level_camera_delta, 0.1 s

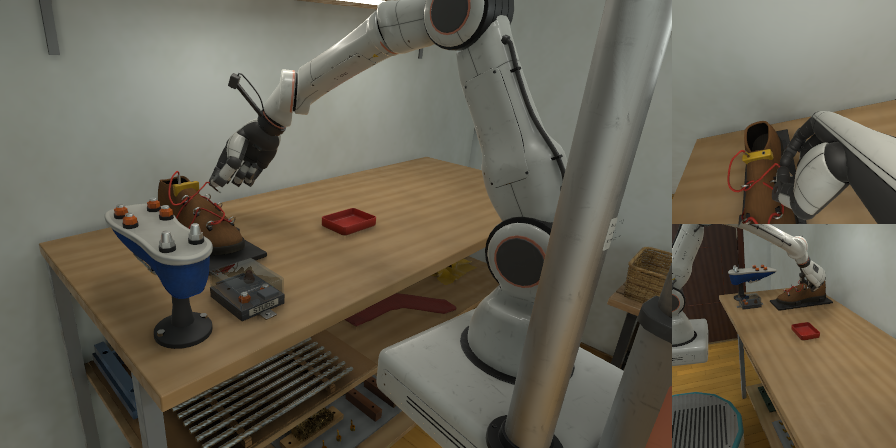R -269 329 1002, -49 76 -42, -33 28 90, 0, tips 25 54 155, 27 76 156, 10 63 92, -14 59 82, -31 58 75. Base. Camera 445, 2 37 93, 100 -4 0

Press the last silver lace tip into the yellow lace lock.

R496496497501516492500t501504498i501496498m500500500r500500500l500500500 B500500500
